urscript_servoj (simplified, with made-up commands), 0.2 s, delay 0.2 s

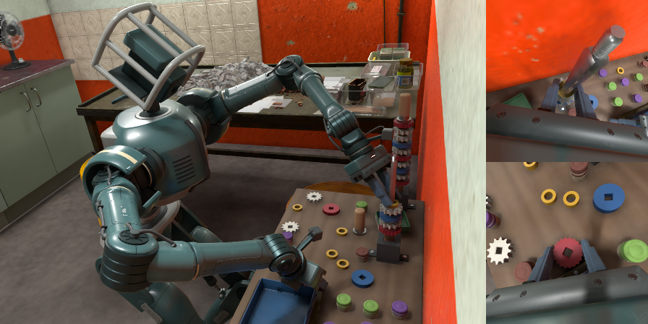R joints 100 51 -121 106 -72 33 -28, 478 -136 17, 20 55 -81, 94 -35 -1, 49. L joints 113 18 -116 80 -91 40 41, 638 10 175, 59 -32 -74, -47 -88 1, 27. Torso joints 266. Base. Camera 675 -863 741, -38 80 -46, 92 37 -12
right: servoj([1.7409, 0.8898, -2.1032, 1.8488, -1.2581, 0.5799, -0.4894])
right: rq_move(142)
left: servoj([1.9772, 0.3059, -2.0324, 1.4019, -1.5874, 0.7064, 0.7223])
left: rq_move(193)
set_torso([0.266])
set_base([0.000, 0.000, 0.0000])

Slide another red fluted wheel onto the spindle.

right: servoj([1.7395, 0.8885, -2.1023, 1.8464, -1.2559, 0.5802, -0.4915])
right: rq_move(154)
left: servoj([1.9709, 0.3053, -2.0368, 1.4037, -1.5994, 0.6984, 0.7319])
left: rq_move(158)
